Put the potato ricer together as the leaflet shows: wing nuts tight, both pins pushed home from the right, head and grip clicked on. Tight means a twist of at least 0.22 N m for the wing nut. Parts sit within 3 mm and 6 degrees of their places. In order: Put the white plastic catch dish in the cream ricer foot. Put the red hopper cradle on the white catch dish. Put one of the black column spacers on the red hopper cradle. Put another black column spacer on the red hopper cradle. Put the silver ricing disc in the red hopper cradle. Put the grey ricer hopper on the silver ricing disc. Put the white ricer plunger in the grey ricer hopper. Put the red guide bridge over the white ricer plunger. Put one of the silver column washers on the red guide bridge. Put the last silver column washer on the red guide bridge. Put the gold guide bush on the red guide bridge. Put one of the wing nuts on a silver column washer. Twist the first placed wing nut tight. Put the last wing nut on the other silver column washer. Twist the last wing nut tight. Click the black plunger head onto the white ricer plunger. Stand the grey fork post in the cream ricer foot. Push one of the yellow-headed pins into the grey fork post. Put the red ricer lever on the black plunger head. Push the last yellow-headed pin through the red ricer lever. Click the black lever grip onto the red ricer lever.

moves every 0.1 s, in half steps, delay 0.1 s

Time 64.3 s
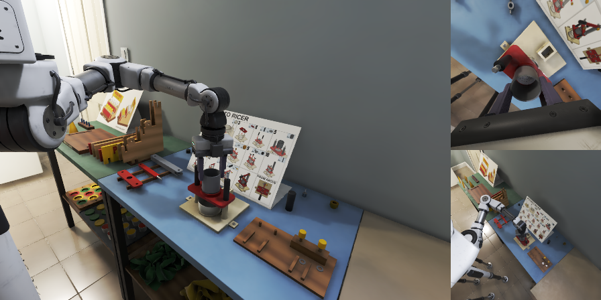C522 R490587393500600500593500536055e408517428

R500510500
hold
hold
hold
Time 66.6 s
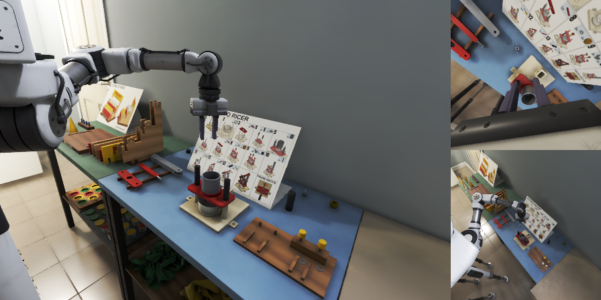C522 R484562425500600500595500532030e394510425

R481460602500504500500e491490496
R481462602500504500500e497494498
R481464602502504501500e506494499
R482468603503504500500e512494501
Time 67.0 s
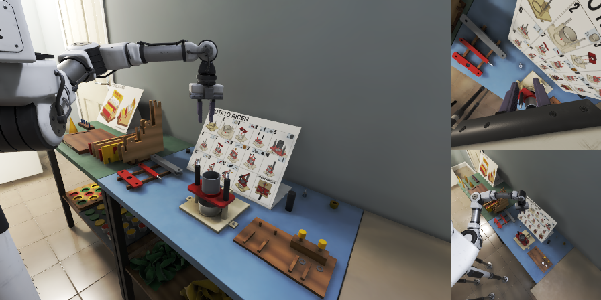C522 R480554446500600499596500529030e393508425

R482470603503504500500e518496503
R481474605500504500500e525496503
R480478606500504500500e534498505
R482484608502504501500e539502504
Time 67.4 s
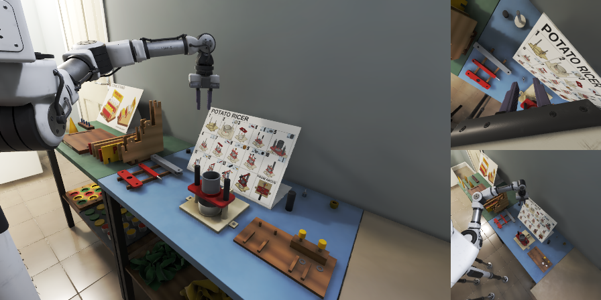C522 R476549466500600499596500526030e396507425

R480488609502504501500e551502505
R480498609503504500500e561504507
R482510608503504500500e573510505
R483532599502504501500
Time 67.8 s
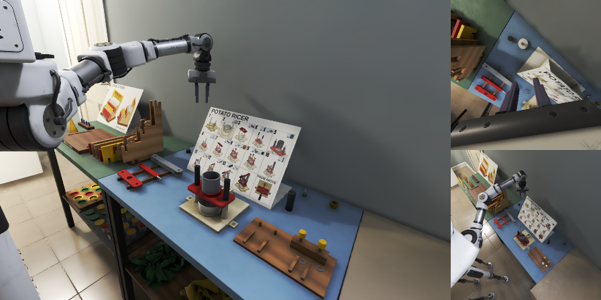C522 R471548491500600499597500523030e411509427

R487556587502504501500
R491580557
R496594529503502500500
R499596512503502500500
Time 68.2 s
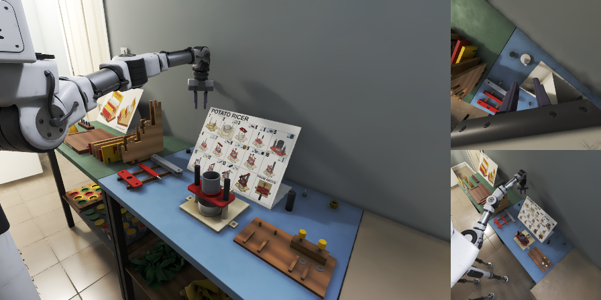C522 R469560503500600499598500521030e423515427

R500594503e476544510
R503590500e483536507
R500584500
R500564500
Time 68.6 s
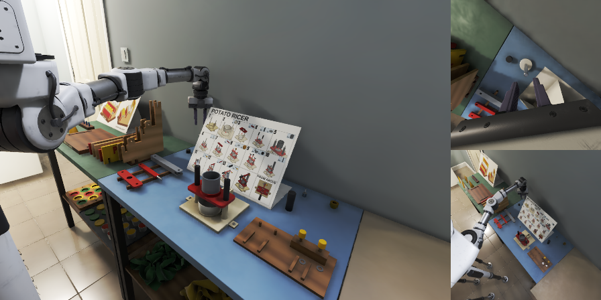C522 R469582504500600500598500520030e418526429

R500540500500500500500
R501518498
R500506500
hold
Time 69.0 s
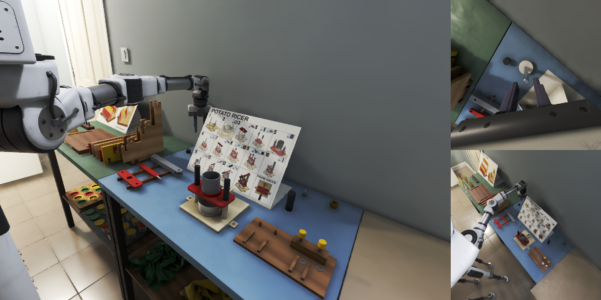C522 R469587504500600500598500520030e418529429

hold
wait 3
R501508498
R501520498
R500530500
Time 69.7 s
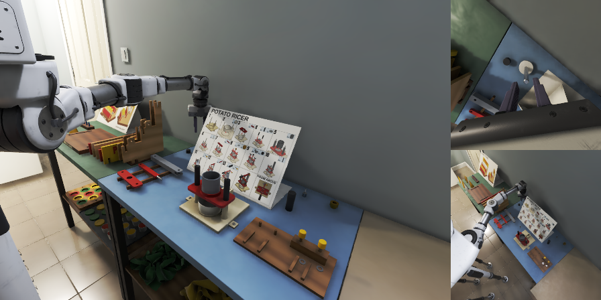C522 R469588504500600500598500520030e417530430

R500536500
R500532500
R500524500
R500514500
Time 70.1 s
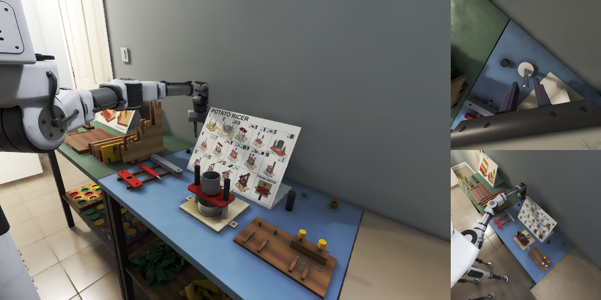C522 R469595504500600500598500520030e417533430

hold
hold
R500498500500500500470
hold
hold
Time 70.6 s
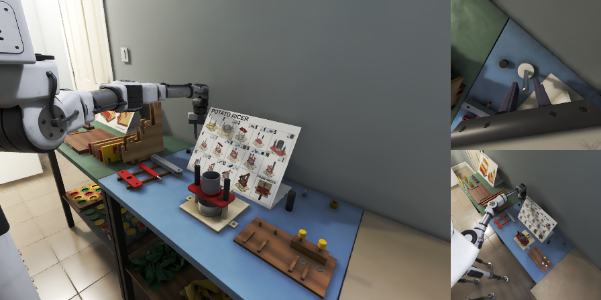C522 R469596504500600500598500520030e417534430

hold
hold
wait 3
R500488500
R500472500
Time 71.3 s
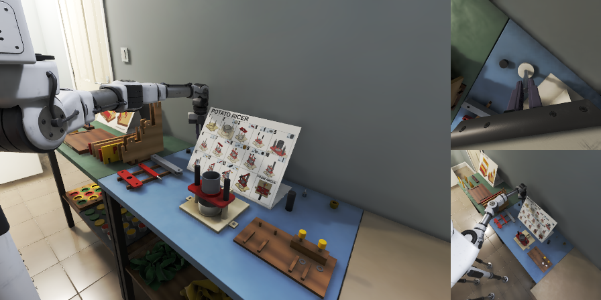C522 R469596504500600500598500520011e417534430

R500442500
R500420500e504454498
R500400500
R501392498
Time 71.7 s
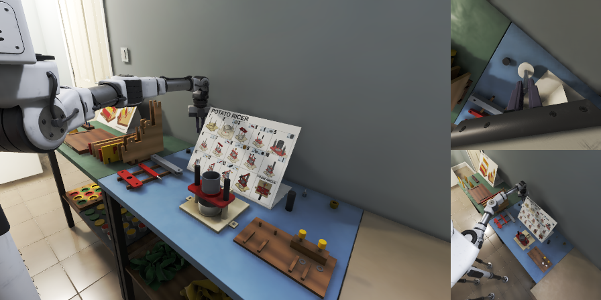C522 R468583504500600500598500520011e418525429

R501390498
R502392497
R503392490
R504394481e514442488
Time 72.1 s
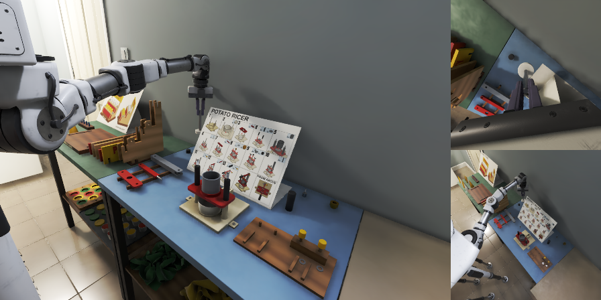C522 R469560503500600500598500520011e423515427

R504396474
R506398465
R508402454
R509406447
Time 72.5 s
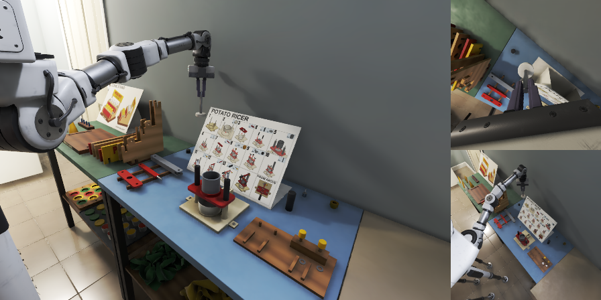C522 R470538497500600500598500520011e422503424

R511414437e472452485
R514422426e464454484
R515434417e459460485
R518444410
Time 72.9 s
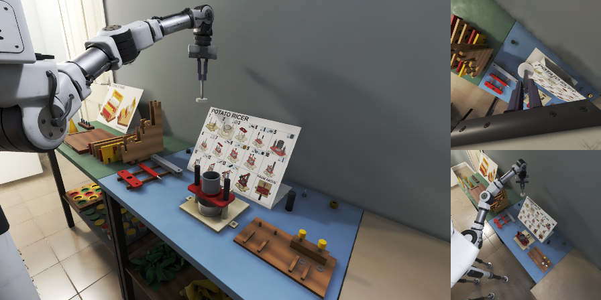C522 R472522485500600500598500520011e417496422

R519458402
R519468398
R519482395e461482489
R518494392e464484489
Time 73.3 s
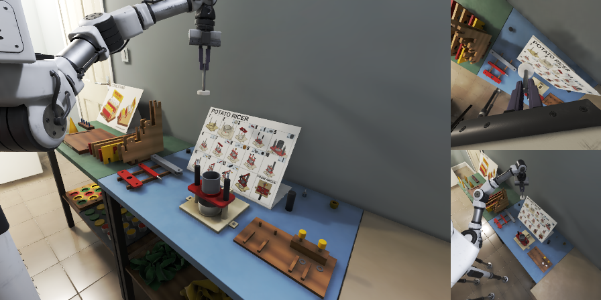C522 R477511463500600501598500520011e406489419

R520508391e470490493
R520518394e474498496
R520528396e480500498
R521534399e486502499
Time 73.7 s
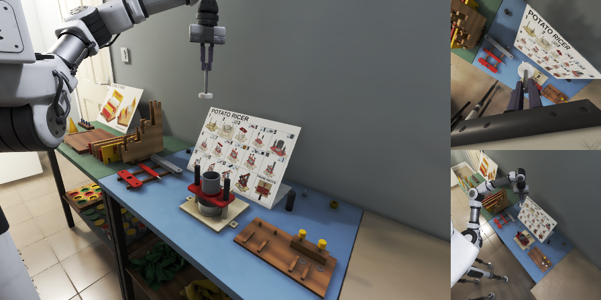C522 R480513443500600501598500520011e401488418

R520542401e492504501
R520550404e495506504
R519558408e499508504
R518564414e510528517
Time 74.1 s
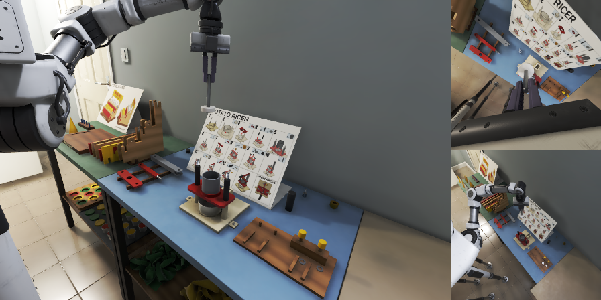C522 R485522419500600501598500520011e398489418

R517572418e518548526
R516576423
R513582431
R512586439
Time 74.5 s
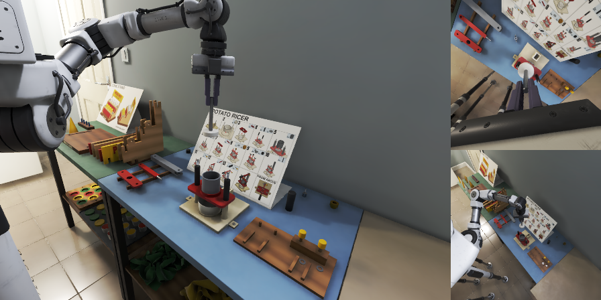C522 R489538403500600500598500520011e402496422

R510586453
R506580467
R503562482
R503540492e504510505
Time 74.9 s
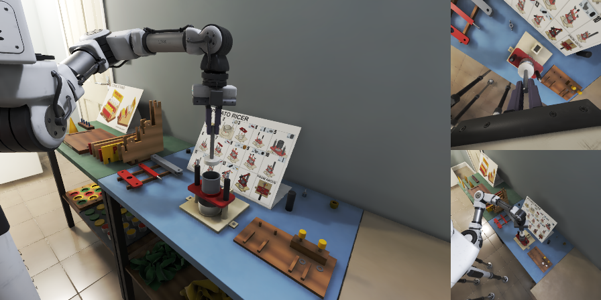C522 R490556393500600500598500520011e406502425

R501518498
hold
hold
hold
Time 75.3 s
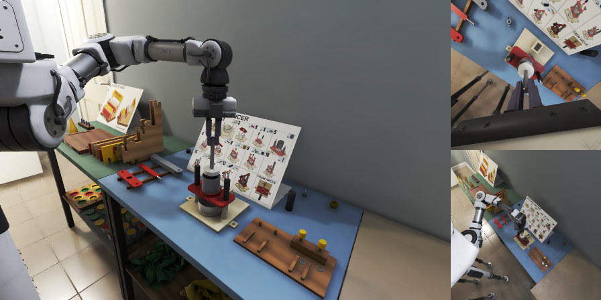C522 R490559393500600500598500520011e406502425

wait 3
R499506502
R497514500
R498516499
R500514500
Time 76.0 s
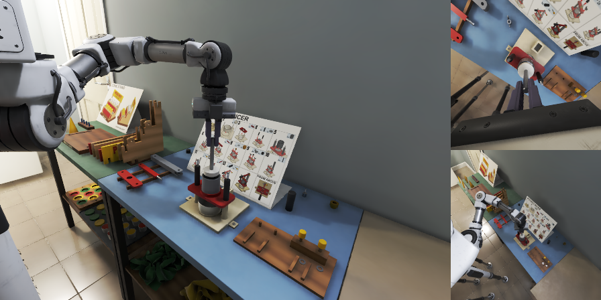C522 R490561393500600500598500520011e405503425

R500516500
R500522500
R500532500
R500540500
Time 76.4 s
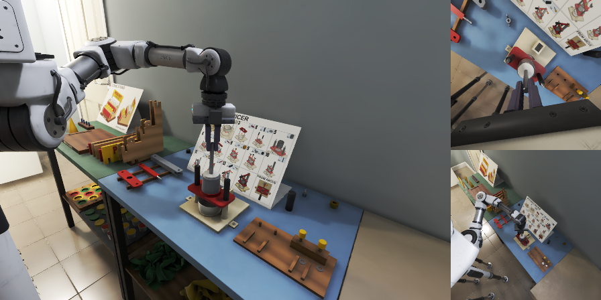C522 R490565393500600500598500520011e406506426

R500544500
R500540500
R500528500
R500516500
